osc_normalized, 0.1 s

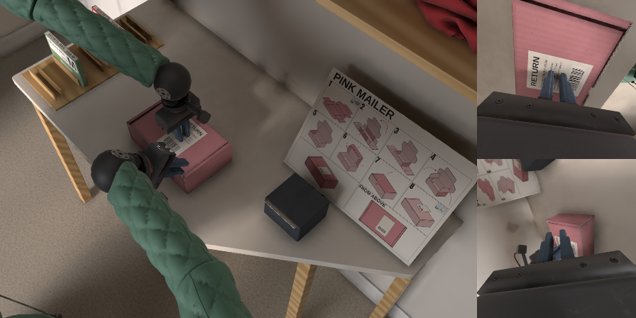R 675 -105 177, 74 3 -67, -67 -3 -74, 14. L 768 24 91, 3 0 -100, -100 -4 -3, 13. Base. Camera 347 -704 1185, 36 43 -82, 76 -65 0

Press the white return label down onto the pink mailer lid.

[0.018, -0.124, 0.037, 0.010, 0.022, 0.006, 0.75, -0.012, -0.004, 0.025, 0.000, 0.000, 0.000, 0.77, 0.000, 0.000, 0.000]
